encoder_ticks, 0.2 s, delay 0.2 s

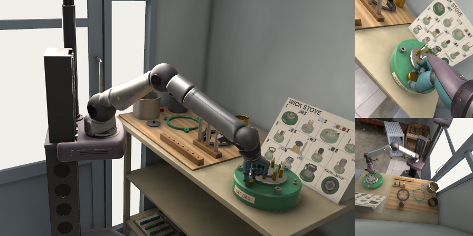R joints 47 58 0 53 39 73 -102, 558 -374 85, 0 1 -100, 75 66 0, 13, tips 15 27 124, 16 65 125, 6 44 71, -10 40 63, -21 39 56. Torso joints 616. Base. Camera 6 -1458 776, 23 90 -37, 97 -22 6
2588,2709,2048,2651,2494,2875,889,13,15,27,124,16,65,125,6,44,71,-10,40,63,-21,39,56,616,0,0,2048

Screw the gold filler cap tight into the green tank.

2460,2541,1924,2976,2625,2407,1288,0,18,49,118,18,46,119,6,44,66,-10,41,58,-21,40,54,616,0,0,2048
